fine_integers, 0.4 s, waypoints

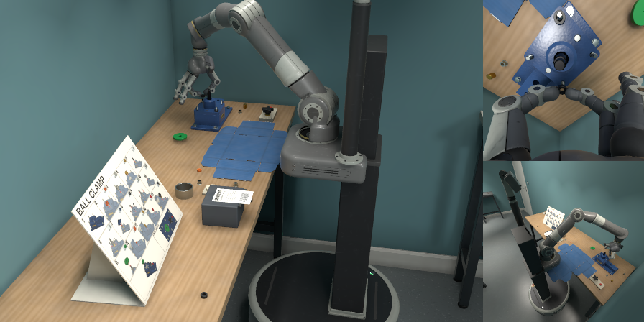R 583 -347 108, 0 0 -100, 75 66 0, 9, tips 0 -19 158, 30 106 171, 0 13 160, -30 106 170. Base. Camera -110 1823 953, 21 -87 -45, -97 -23 -1
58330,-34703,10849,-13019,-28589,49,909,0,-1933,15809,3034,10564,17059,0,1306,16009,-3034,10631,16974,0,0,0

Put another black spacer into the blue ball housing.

58357,-34576,10228,-13027,-28586,50,0,0,-1647,15634,3034,10532,17078,0,884,15768,-3034,10669,16944,1,0,1
